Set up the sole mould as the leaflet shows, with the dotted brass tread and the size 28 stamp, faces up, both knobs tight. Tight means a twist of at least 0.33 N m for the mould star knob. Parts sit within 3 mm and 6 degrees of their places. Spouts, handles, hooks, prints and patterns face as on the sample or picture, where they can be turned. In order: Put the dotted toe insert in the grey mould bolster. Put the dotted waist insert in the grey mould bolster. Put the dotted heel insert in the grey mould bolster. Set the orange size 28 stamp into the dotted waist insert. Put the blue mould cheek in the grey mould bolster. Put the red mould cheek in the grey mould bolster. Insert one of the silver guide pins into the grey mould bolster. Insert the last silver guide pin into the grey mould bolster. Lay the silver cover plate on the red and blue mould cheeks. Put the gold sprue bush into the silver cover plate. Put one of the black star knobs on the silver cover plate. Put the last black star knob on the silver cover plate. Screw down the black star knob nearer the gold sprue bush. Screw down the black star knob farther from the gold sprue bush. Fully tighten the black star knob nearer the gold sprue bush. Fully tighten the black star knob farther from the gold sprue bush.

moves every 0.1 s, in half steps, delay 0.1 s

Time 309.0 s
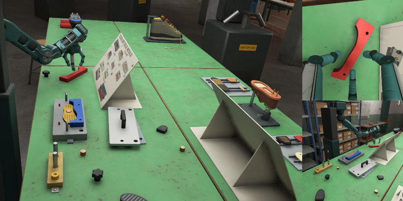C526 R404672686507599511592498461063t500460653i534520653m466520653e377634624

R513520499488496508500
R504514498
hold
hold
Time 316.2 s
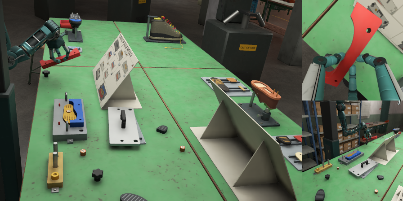C526 R390653659520593531548519414029t500469653i516509649m484509649e346631583

Ri496484495m504484495
Ri496484494m504484495
Ri496484494m504484495
Ri496484494m504484495
Ri496484495m504484495 B500500497
Ri496484495m504484495 B499500490
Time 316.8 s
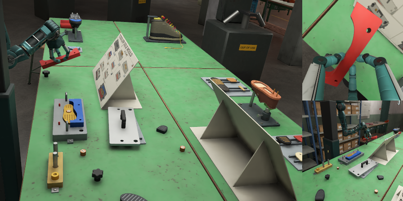C526 R390653659520593531548519414029t500469653i516509649m484509649e346631583

Ri496484495m504484495 B498500480
R500492496i496484495m504484495 B497500470
R502492495i496484495m504484495 B496500460
Ri496484495m504484495 B495500452
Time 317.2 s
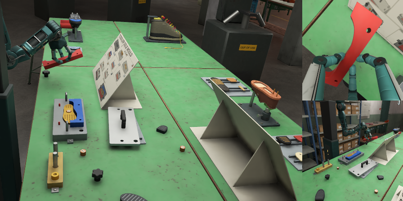C526 R395653656521593530543518412029t500469653i516509649m484509649e347631582

Ri496484494m504484495 B494500445
Ri496484494m504484495 B494500438
R498494496i496484494m504484495 B494500432
Ri496484495m504484495 B493501427
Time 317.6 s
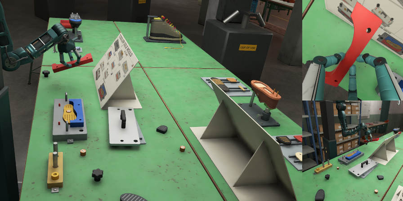C526 R412653643526593526529519406029t500469653i516509649m484509649e352631578

R499494498i496484495m504484495 B492501423
Ri496484495m504484495 B492501420
R498492496i496484495m504484495 B492501418
Ri496484495m504484495 B492501417
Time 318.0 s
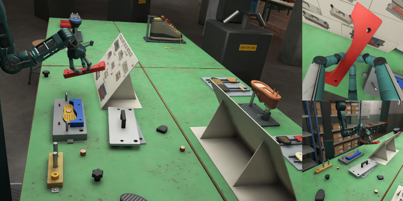C526 R430653621531593520507519402029t500469653i516509649m484509649e358631572

Ri496484494m504484495 B492501418
Ri496484494m504484495 B492501420
Ri496484494m504484495 B492501422
Ri496484495m504484495 B493501426
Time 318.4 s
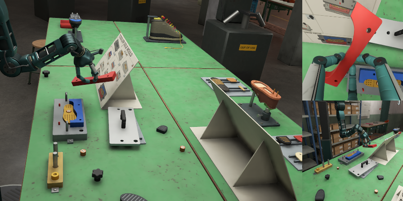C526 R444653593535593512483519403029t500469653i516509649m484509649e362631563

Ri496484495m504484495 B493501431
Ri496484495m504484495 B494500437
Ri496484495m504484495 B494500443
Ri496484495m504484495 B495500450
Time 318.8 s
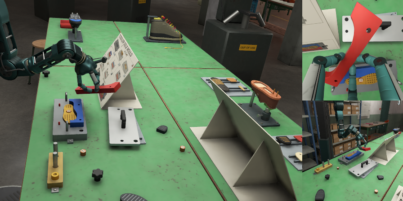C526 R450653567536593504463519409029t500469653i516509649m484509649e363631555

R496494502i496484495m504484495 B496500458
Ri496484494m504484495 B497500468
R497494503i496484494m504484495 B498500477
Ri496484494m504484495 B499500486
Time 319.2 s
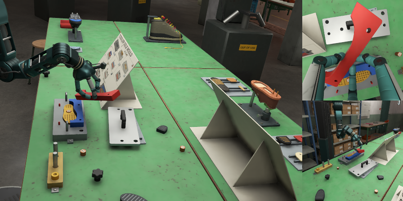C526 R451653551537593499451519415029t500469653i516509649m484509649e363631550

Ri496484495m504484495
Ri496484495m504484495
Ri496484495m504484495
R498492501i496484495m504484495
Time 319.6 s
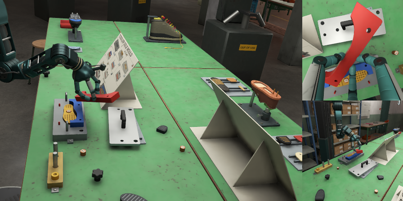C526 R451653548537593498449519416029t500469653i516509649m484509649e363631549

Ri496484495m504484495
Ri496484495m504484495
Ri496484495m504484495
Ri496484494m504484495
Ri496484494m504484495
Ri496484494m504484495
R496494500i496484495m504484495
R486494498502504499500i496484495m504484495
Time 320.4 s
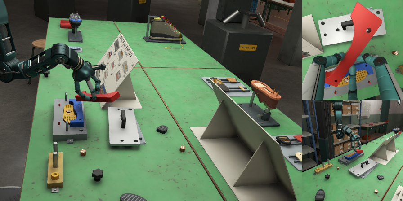C526 R451653549537593498449519416029t500469653i516509649m484509649e364631549

R474494496503508501500i496484495m504484495
R459496492504512505500i496484495m504484495
R445498490508516507500i496484495m504484495
R433504488508522514500i496484495m504484495
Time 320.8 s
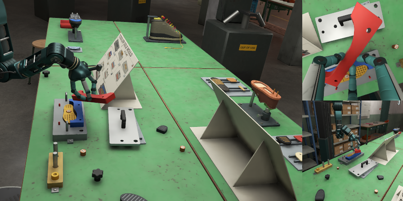C526 R445653547534594498443519420029t500469653i516509649m484509649e360632550

R430508490507526516500i496484494m504484495
R433510493508528518500i496484494m504484495
R440512498509530516500i496484494m504484495
R446512502509532516500i496484495m504484495
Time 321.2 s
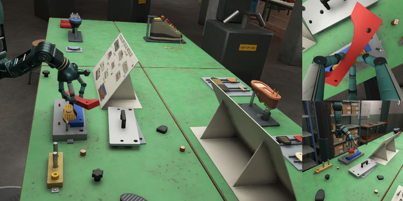C526 R431656545521598498427515433029t500469653i516509649m484509649e351632553

R450512507508532514500i496484495m504484495
R455512511506532513500i496484495m504484495
R458514514506534513500i496484494m504484495
R460516513504532514500i496484494m504484495
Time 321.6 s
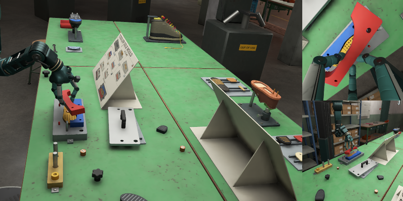C526 R420660547510599499412509454029t500469653i516509649m484509649e342632555

R464518512503530512500i496484495m504484495
R470522511502524510500i496484495m504484495
R476522511501518506500i496484495m504484495
R487520506501510502500i496484495m504484495
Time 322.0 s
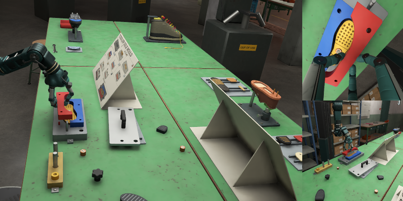C526 R413666550501600500404501473029t500469653i516509649m484509649e335631556

R494514501i495484494m504484495
R497504499i496484495m504484495
R498496501500500500500i496484495m504484495
Ri496484495m504484495
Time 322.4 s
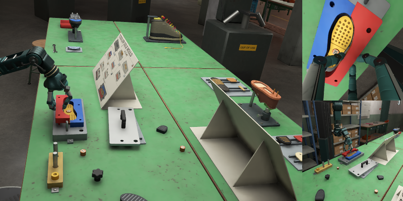C526 R412669550500600500403500476029t500469653i516509649m484509649e332630556

Ri495484495m504484495
R500496500i495484494m504484495
R500502500501502497500i495484494m504484495
R500508500i496484494m504484495
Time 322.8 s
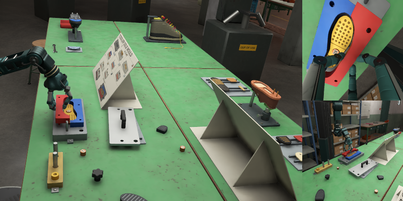C526 R412669550500600500403500476029t500469653i516509650m484509649e332630556

R500512500i496484494m504484495
R500512500i496484494m504484495
R500510500i496484495m504484495
R500506500i496484495m504484495
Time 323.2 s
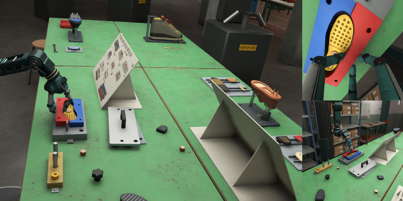C526 R412673550500600500403500477029t500469653i516509649m484509649e331630556

Ri496484495m504484495
Ri495484495m504484495
Ri495484494m504484495
Ri496484495m504484495
R500500500500500500500t500520492i495492497m505492497
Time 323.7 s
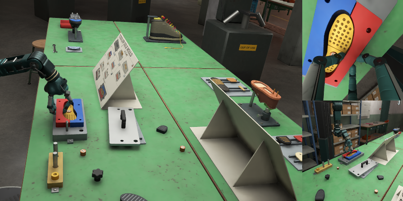C526 R412674550500600500403500477029t500469653i516509650m484509649e331630556

Rt500505498i499497499m501497499
Rt500499500i501500500m499500500
Rt500499500i501501500m499501500
Rt500499500i502501500m498501500
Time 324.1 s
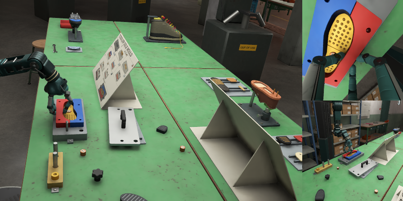C526 R412675550500600500403500477031t500467653i517510650m483510650e331630556

Rt500498500i502501500m498501500
Rt500494500i510506501m491505501
Rt500493500i515509502m486508502
Rt500496500i515509502m484509502
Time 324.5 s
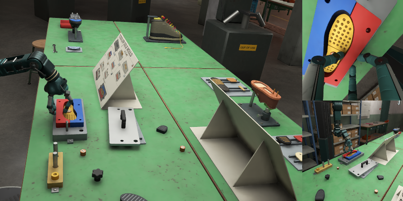C526 R412674550500600500403500477038t500465653i520512650m480512650e331630556

Rt500501499i508505501m492505501
Ri502501501
hold
hold
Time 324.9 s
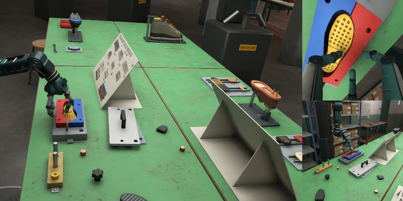C526 R412674550500600500403500477059t500462652i533519652m467519652e331630556

R498486501m501500501
R498472496501500497500t500502501i497498500m501499501
R503466481500500489500t500508501i493496500m506496501
R505468463495500480500t500512500i490494500m511494500
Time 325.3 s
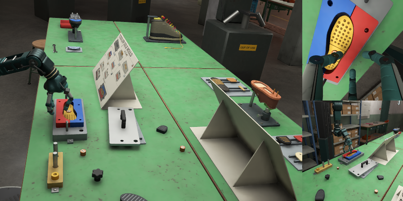C526 R412671549502600501403502477057t500463653i531518653m467519653e331630556

R507474447491500471500t500503499i498499499m502499499
R507480438489498466500t500508497i490494496m510494496
R508482435484498465500t500503500i497499500m502499500
R508486435481496467500m503498501
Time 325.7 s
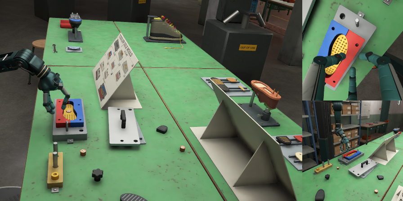C526 R415665538524597495406522475037t500473651i523513651m476514651e327628563

R510488439479496468500i500500502m501499502
R510488439475496469500t500507498i491495497m509495497
R511486440473498473500t500501500i499500500m502499500
R512488444471498474500t500499500
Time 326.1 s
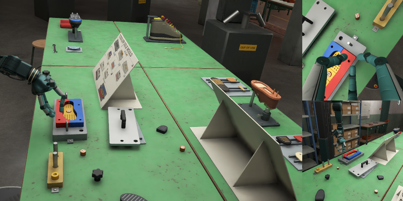C526 R417662524546587481413538468027t500478652i518511651m481511651e327627573

R512490449471496474500
R511490451472498475500
R514490457472498475500
R516490458472500477500
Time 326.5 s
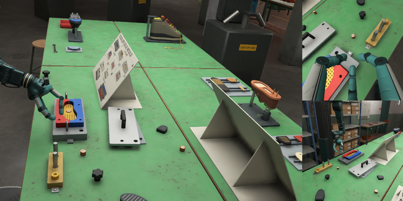C526 R420659513561571465422547458032t500475652i521512652m479512652e330626577

R520490452480500489500
R520490447490500507500
R516494453502500523500
R512496464512502532500
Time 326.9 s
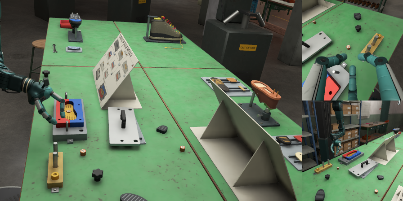C526 R424657502563565458424544452032t500475652i521512652m479512652e335628574

R509498467517502534500
R509498467519500533500
R509498465519500533500
R510500465519500533500
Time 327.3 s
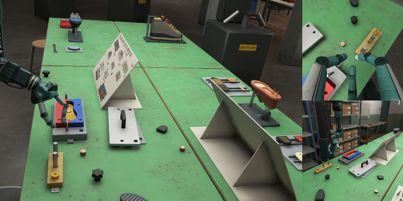C526 R426657495545583467415529457032t500475652i521512652m479512652e345632560

R510502465521500532500
R510502463523500531500
R511500462523498531500
R511502462523498531500
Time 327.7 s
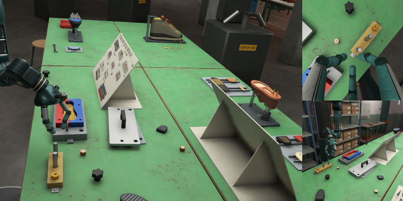C526 R428658488524595481409514460032t500475652i521512652m479512652e358631542

R511504462524498529500
R509508465523498527500
R506512473517498519500
R502514486509498511500
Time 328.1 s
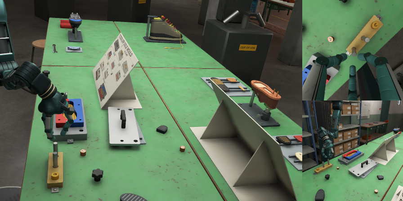C526 R429660481503600497408502460032t500475652i521512652m479512652e371625526

R500510496
hold
hold
R501500502500500500500
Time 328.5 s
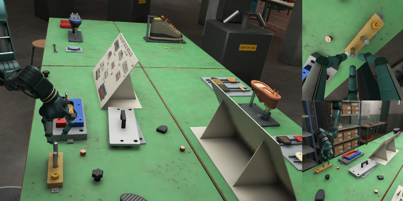C526 R429661480500600500408500460032t500475652i521512652m479512652e374623522

R502502499
R501510497
R501518497
R500526500
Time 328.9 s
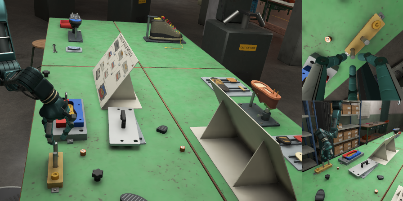C526 R430663479500600500408500460032t500475652i521512652m479512652e374623522

R500530500
R500528500
R500522500
R500514500
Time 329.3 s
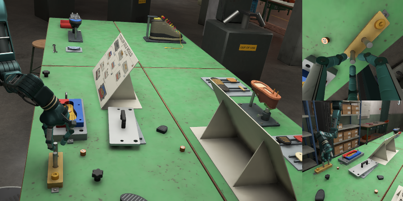C526 R430669479500600500409500460032t500475652i521512652m479512652e374623523

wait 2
Rt500502500i498499500m502499500
Rt500504500i496498500m504498500
Rt500504500
Rt500504500i496497500m504497500
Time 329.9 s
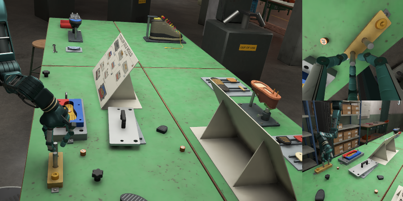C526 R430670479500600500408500460029t500476652i520511652m480511653e373623523

Rt500504500i496497500m504497500
Rt500504500i496497500m504497500
Rt500504500i496497500m505497500
Rt500504500i495497500m505497500
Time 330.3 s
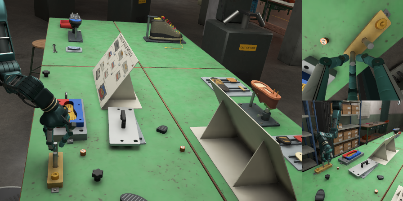C526 R430670479500600500408500460017t500482652i514508653m486508653e373623523

Rt500504500i495497500m505497500
Rt500502500i499500499m501500499
Rt500509495i488493492m513493492
Rt500518489i476486482m524486482
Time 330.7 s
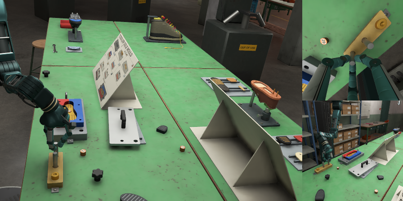C526 R430670479500600500408500460013t500484653i512507654m488507654e373623523

Rt500525484i468482474m532482474
Ri470482475
Rt500523486i470483476
Rm530483476
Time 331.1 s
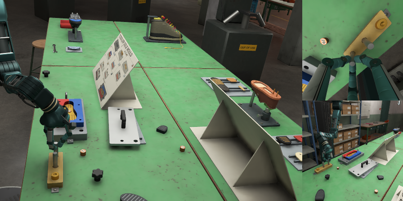C526 R430670479500600500408500460009t500486651i511506651m490506652e373623523

hold
R500498500
R500492500
R500484500
R500476500
R501472502
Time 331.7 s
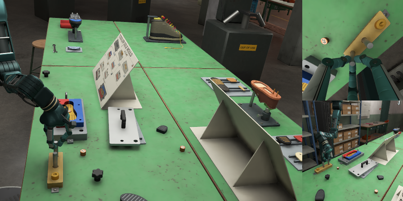C526 R430668479500600500409500460009t500486651i511506651m490506652e373623523

R502470505
R504472514
R512478532
R520488555
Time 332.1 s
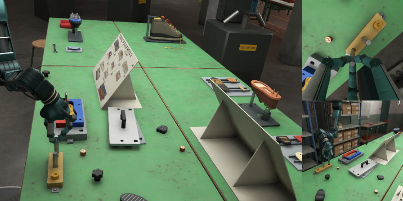C526 R430662481500600500409500460009t500486651i511506651m490506652e374623523

R525492576
R529492590
R532492595
R530494596
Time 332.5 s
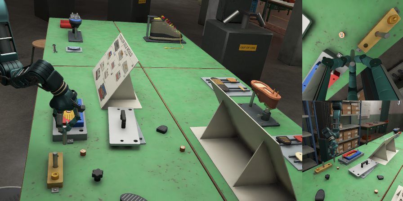C526 R435660495500600500408500460009t500486651i511506651m490506652e374626531

R528496593
R528496586
R524496573
R516498556
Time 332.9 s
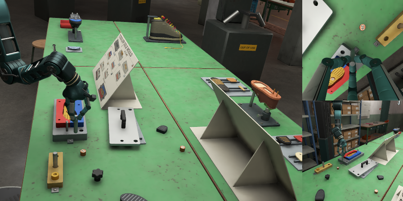C526 R442659517500600499409500460009t500486651i511506651m490506652e373628540

R510506533
R503512512
R501510502
hold
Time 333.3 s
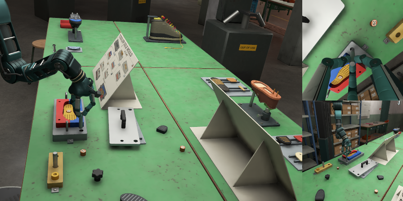C526 R444660523500600500408500460009t500486651i511506651m490506652e373628542

hold
hold
R500506500
R502512499502500499500
R501516497
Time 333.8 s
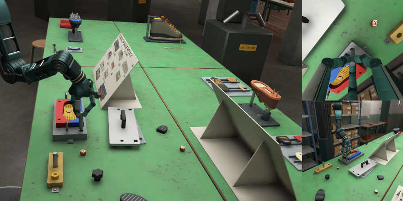C526 R444661523500600500408500460009t500486651i511506651m490506652e372628542

R501516497
R500518500
R498520501
R498524501
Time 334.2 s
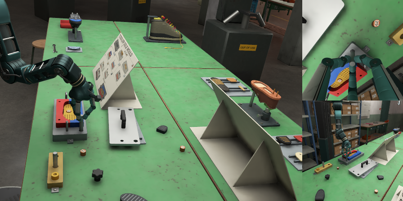C526 R444664523501600501408501460009t500487651i511506651m490506652e372629542

R498528501
R498528501
R498526501
R498522501
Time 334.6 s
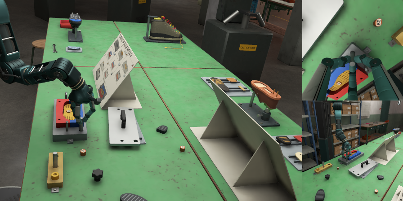C526 R444668523501600501408501460009t500487651i511506651m490506652e371629543

R496518502
R496516502
hold
hold
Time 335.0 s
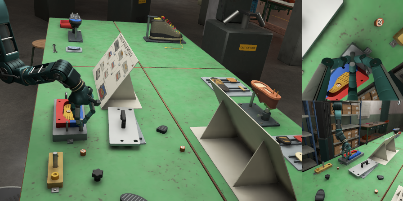C526 R444669523501600501408502460008t500487651i511506651m490506651e370629543

R498518501
R498520501
R496522502
R496524502
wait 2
R498518501
R498512501
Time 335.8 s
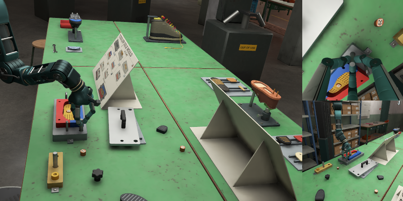C526 R444669523502600500408502460008t500487651i511506651m490506651e370629543

R500508500
R500504500499500503500t500517490i477486483m524486483
R500502500t500506497i491495495m509495495
Rt500499500i501500500m499500500
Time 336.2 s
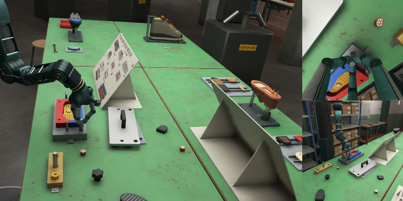C526 R444669523501600500408501460009t500487651i511506651m490506651e370629543

Rt500499500
R500504500t500499500i501501500m499501500
Rt500498500i501501500m499501500
Rt500494500i506503500m494503500
